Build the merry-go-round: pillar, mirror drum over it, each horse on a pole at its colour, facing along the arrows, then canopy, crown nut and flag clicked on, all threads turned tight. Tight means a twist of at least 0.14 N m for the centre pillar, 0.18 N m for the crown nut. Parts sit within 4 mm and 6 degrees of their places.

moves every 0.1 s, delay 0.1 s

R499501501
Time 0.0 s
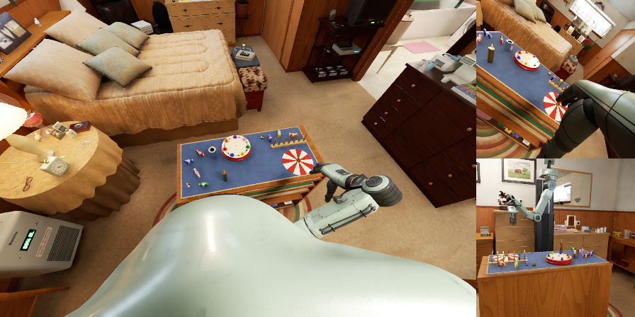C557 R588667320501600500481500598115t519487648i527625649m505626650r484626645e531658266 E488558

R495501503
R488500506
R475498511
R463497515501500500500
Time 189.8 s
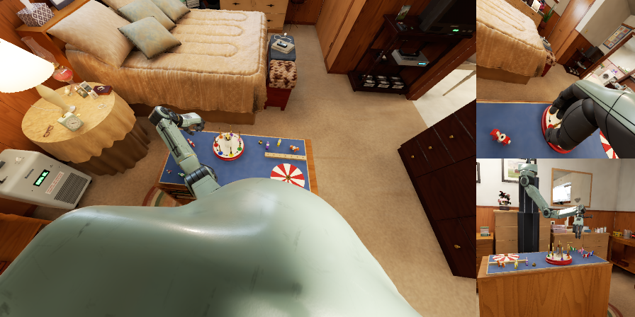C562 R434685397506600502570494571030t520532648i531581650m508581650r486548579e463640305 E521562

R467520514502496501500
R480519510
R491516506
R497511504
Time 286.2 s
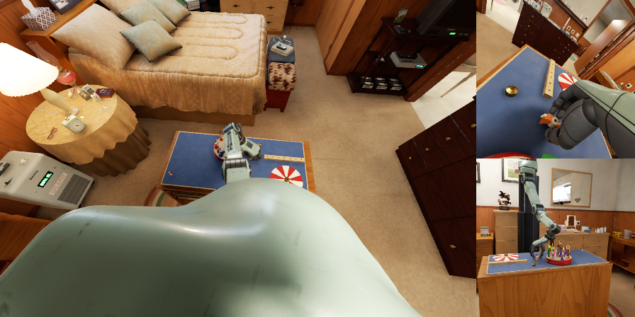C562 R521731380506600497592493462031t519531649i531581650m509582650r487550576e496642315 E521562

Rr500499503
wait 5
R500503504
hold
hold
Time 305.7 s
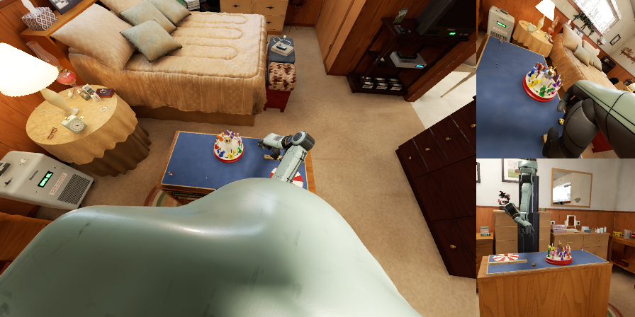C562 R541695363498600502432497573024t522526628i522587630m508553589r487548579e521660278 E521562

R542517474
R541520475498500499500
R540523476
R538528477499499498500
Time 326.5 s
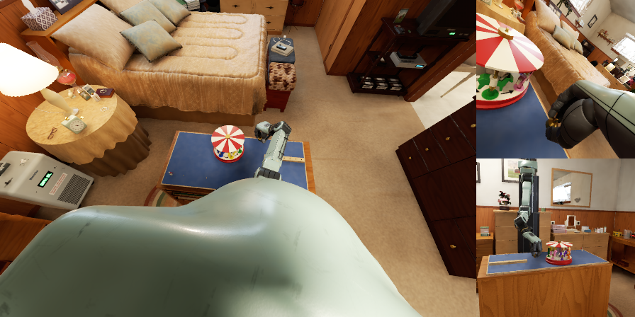C562 R534715408497600506452493588018t520534648i531571650m508571650r487552568e525646305 E521562

R477459508499481500500
R472464507499478500500
R468469506499476501500
R466473504500475501500
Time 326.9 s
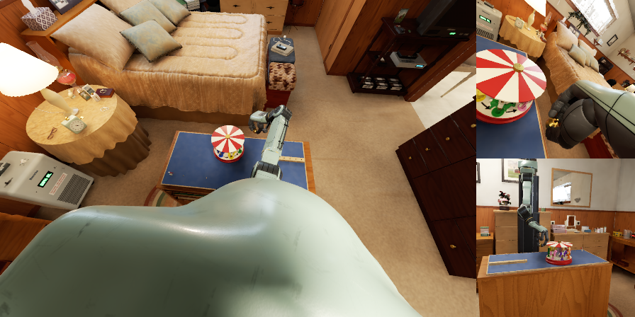C562 R523698410496600505429494570018t520534648i530571649m508571650r487552568e524643310 E521562

R466478502500474501500
R465483499499474501500
R465486498499475501500
R465490495499475501500
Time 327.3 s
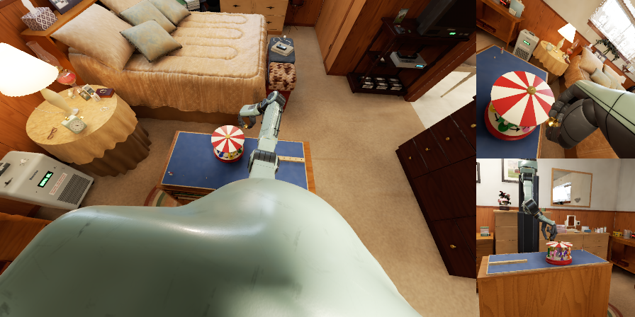C562 R507688409495600503408494539018t520534648i530571649m508571650r487552568e521636319 E521562

R465492492499475501500
R466495489499475501500
R467498488500476500500
R470502487500478500500
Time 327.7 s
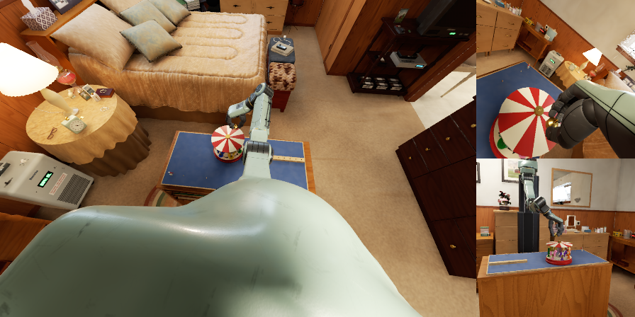C562 R492684403494600500400494502018t520534648i530571649m508571650r487552568e515630326 E521562

R475504488499481501500
R484507492499487501500
R491509497499492500500
R496508500
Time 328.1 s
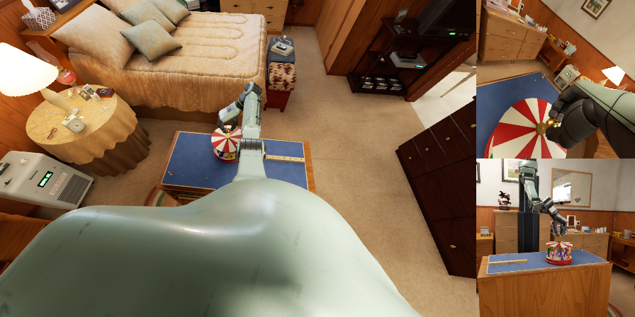C562 R483685397494600499403494477018t520534648i530571649m508571650r487552568e509629328 E521562

hold
hold
R501502504500500501500
hold
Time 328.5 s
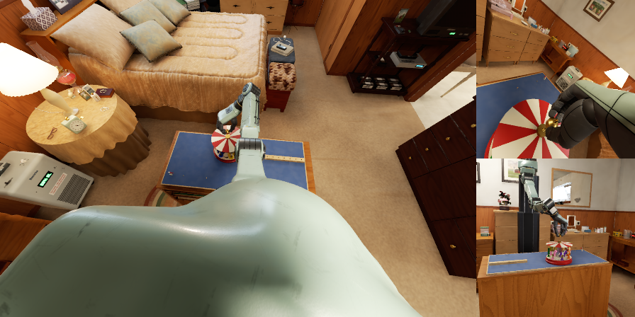C562 R482686397494600498403494475018t520534648i530571649m508571650r487552568e508628328 E521562

hold
hold
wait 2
R500503505t500514496i499493498
hold
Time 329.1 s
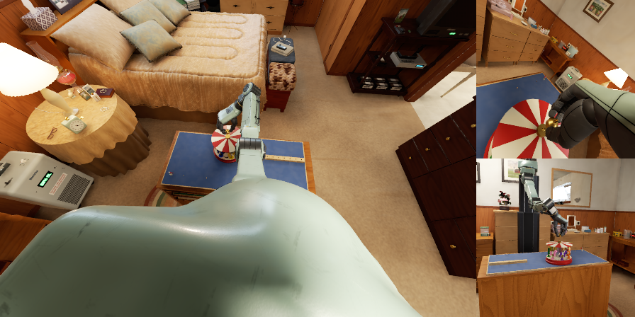C562 R482686397494600499403494475018t520534648i530571649m508571650r487552568e509628329 E521562

hold
R500502504
hold
hold
R501506504500500501500
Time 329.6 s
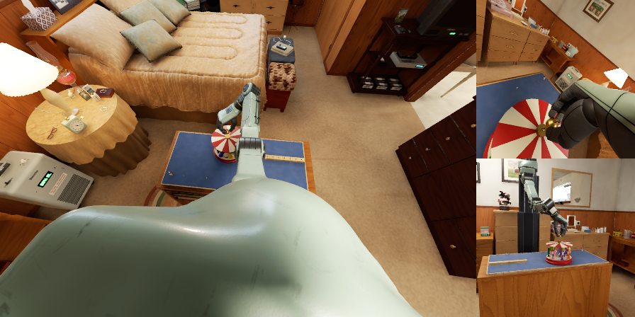C562 R482686397494600499403494475018t519534648i531571650m508571650r487552568e509628329 E521562

R501509504499500503500
R501512505499500504500
R501513505499500504500
R501513505
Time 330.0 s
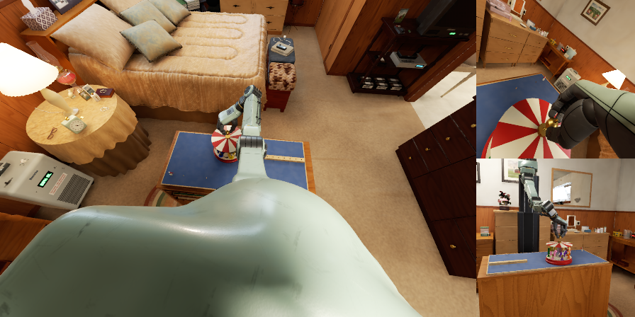C562 R481689397490599498404489475018t519534648i531571650m508571650r487552568e509627330 E521562

R501513505
R501511505
R500509505
R500508506
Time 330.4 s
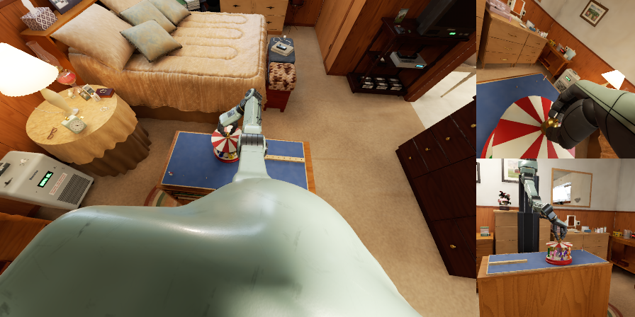C562 R482693397488599497404488476018t519534648i531571650m508571650r487552568e510625331 E521562

R501509506
R501507506
hold
hold
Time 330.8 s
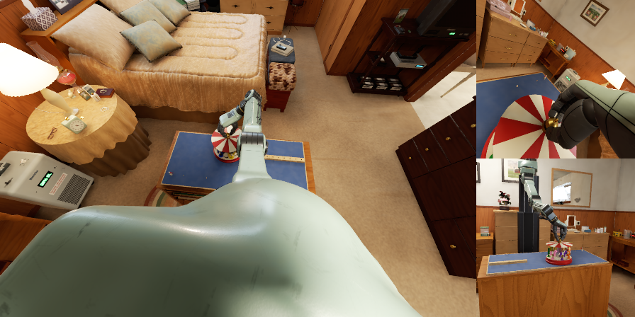C562 R482694398488599498404488475018t519534648i531571650m508571650r487552568e510624332 E521562

R500505504500511500500
R500504503500521500500
R500503502500526501500
R500504502500529501500
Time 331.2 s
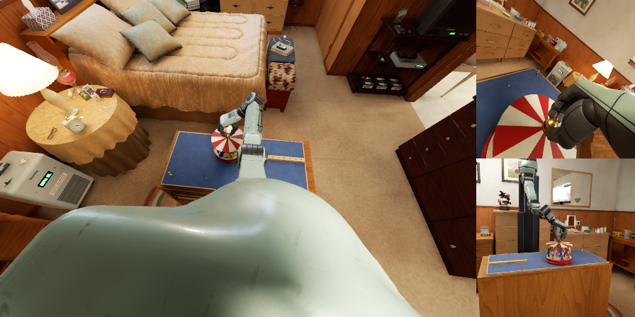C562 R481694398489599500401489495018t519535648i531571650m508571650r487552568e510633325 E521562

R500504502500530501500
R500503502500530501500
R500503502500533500500
R500504502500537500500
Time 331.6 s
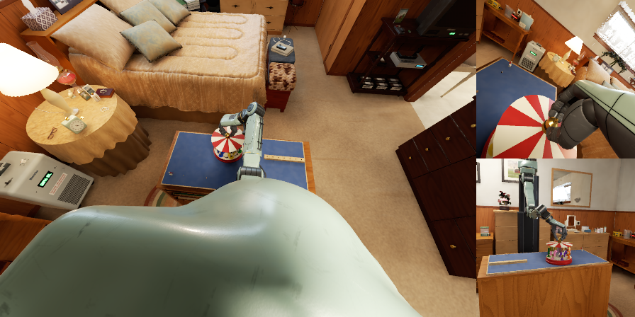C562 R481694398489599505409488539018t519534648i531571650m508571650r487552568e509647308 E521562

R500503501501537500500
R500503502501535500500
R500504502500533500500
R500503502501531500500
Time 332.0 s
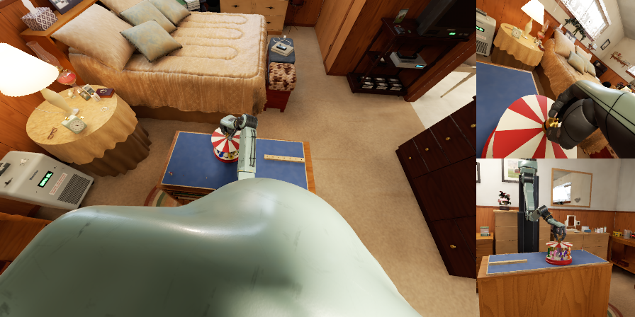C562 R482694398493599510442488581018t518534648i531571650m508571650r487552568e505657291 E521562

R500503502501530500500
R500503502501530500500t502514497i499492498m499492496
R500504502500530500500
R500503502500529500500
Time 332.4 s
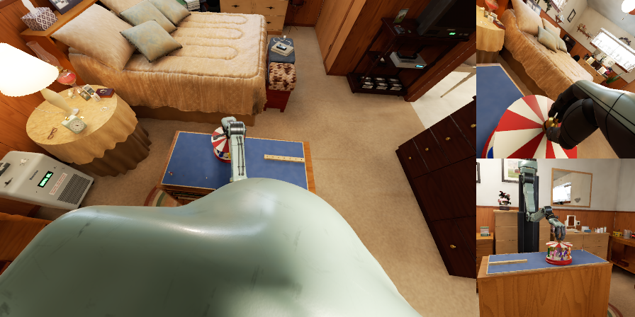C562 R482694398498599512484488598017t518534648i531571650m508571649r487552568e501660282 E521562

R500504502500529499500
R500504502500530499500
R500504502500530499500
R500504502500531499500
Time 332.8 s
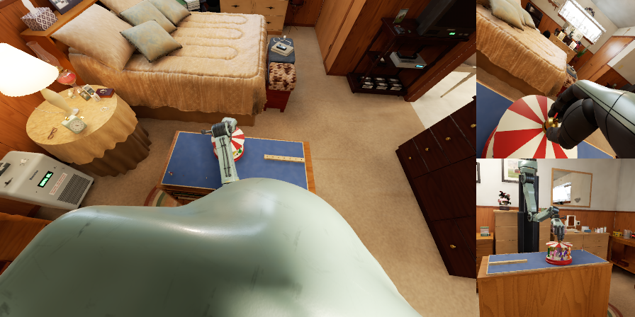C562 R482694398503599512527488595017t518534648i531570650m508570649r487552568e496660282 E521562

R500504502500533500500
R500504502500536500500
R500504502500538499500t504515497m500493497
R500504502499537499500
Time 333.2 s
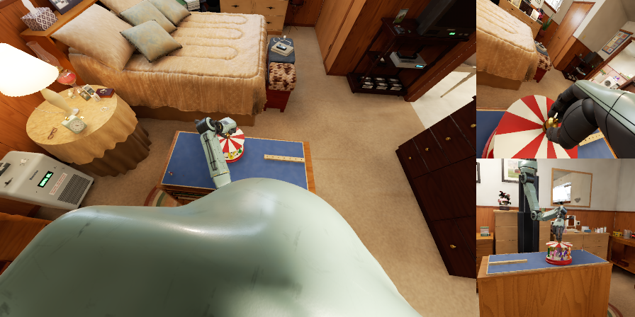C562 R482694398508599509571488570017t518534648i531570650m508570649r487552568e489657290 E521562

R500503502499536499500
R500504503499536499500
R500504503499534499500
R500503503499530499500
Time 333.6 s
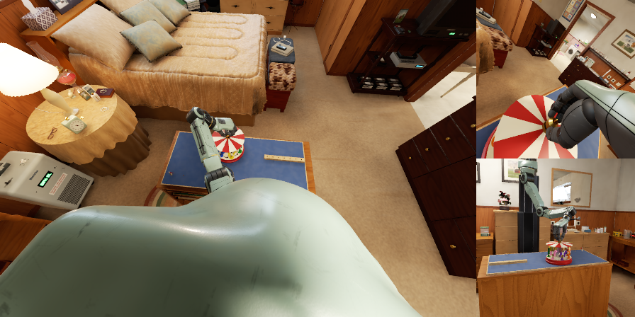C562 R482694398512599503597488523017t519534648i531570650m508571649r487552568e481646306 E521562

R500504503499526500500
R500504504499525500500
R500505505500523500500
R499505507500520500500
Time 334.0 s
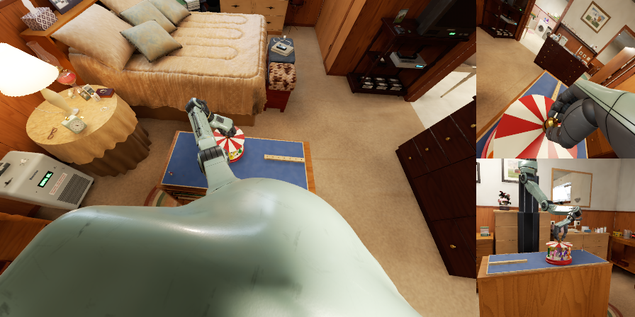C562 R482694398512599499598488484017t519534649i531570650m508571649r487552568e476632321 E521562

R499505507499515500500t502509498i499495498m500496498
R499505506499508500500t501501500i500499500m500499500
R500505506500500501500t500499500i500501500m500500499
R500505505500492502500m500500499
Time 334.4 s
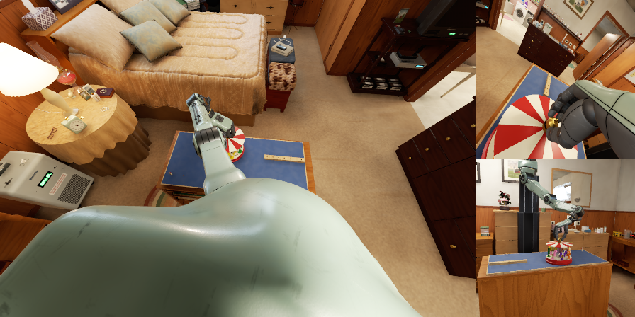C562 R482694397511599497594488468019t518533649i532571650m508572650r487552568e474618331 E521562

R500505503500488503500t501499500i500501500m500500499
R500504502500486504500t501499500i500501500m500501500
R500504502501483503500t501496500i500504500m500504500
R500503502501476502500t500496500m500504500
